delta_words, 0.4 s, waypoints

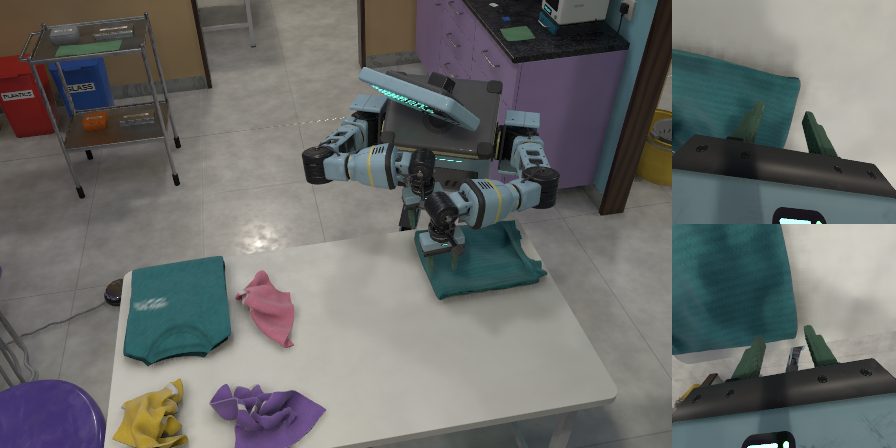R 201 1268 1472, 6 100 1, -99 6 -16, 55. L 235 1271 1281, 8 100 1, -98 8 -16, 55. Base. Camera 2172, -3 65 76, 100 5 0

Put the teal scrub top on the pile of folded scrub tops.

R left 5 down 82 near 2 tipaway 1 cw 1 tipright 6 L left 6 down 80 away 3 tipaway 1 tipright 6
